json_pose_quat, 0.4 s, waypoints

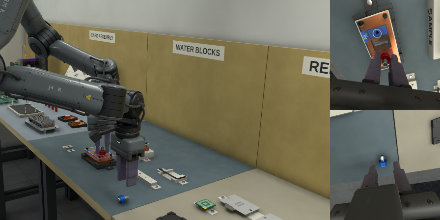R 214 -295 73, 0 0 -100, -1 -100 0, 34. L 289 -17 55, 0 -1 -100, 89 -45 0, 20. Base. Camera -278 -1084 505, 59 76 -25, 79 -61 3
{"right": {"position": [0.214, -0.295, 0.073], "rotation": [0.001, 1.000, -0.005, -0.001], "gripper": 0.034}, "left": {"position": [0.289, -0.017, 0.055], "rotation": [0.003, 0.852, 0.524, -0.003], "gripper": 0.020}, "base": [0.000, 0.000, 0.000]}

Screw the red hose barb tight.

{"left": {"rotation": [0.003, 0.994, 0.106, 0.001], "gripper": 0.000}}
